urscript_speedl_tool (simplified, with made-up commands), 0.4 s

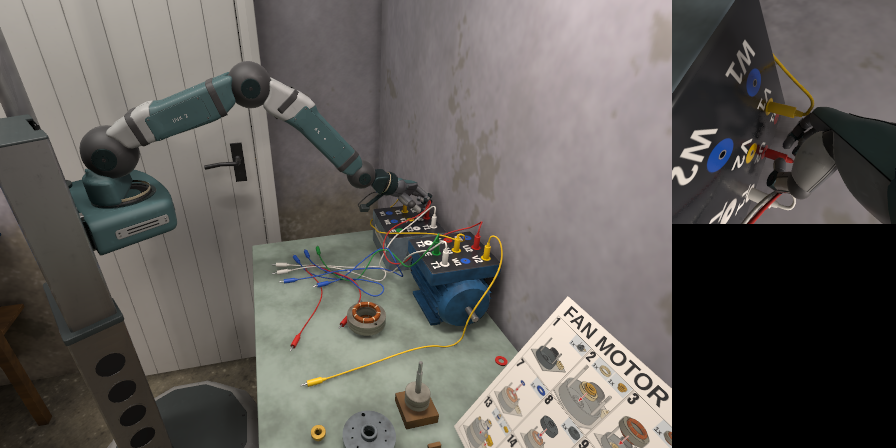R 252 525 1005, 73 56 -39, 48 -2 88, 9, tips 17 30 107, 18 64 108, 7 43 74. Base. Camera 657, -2 49 87, 100 3 0

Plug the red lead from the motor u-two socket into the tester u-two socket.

speedl(in_tool([-0.039, -0.002, -0.020, -0.02, 0.09, 0.17]), a=5)
rq_move(235)
set_thumb([0.000, 0.000, 0.000])
set_index([0.000, 0.000, 0.000])
set_middle([0.000, 0.000, 0.000])
set_base([0.000, 0.000, 0.002])
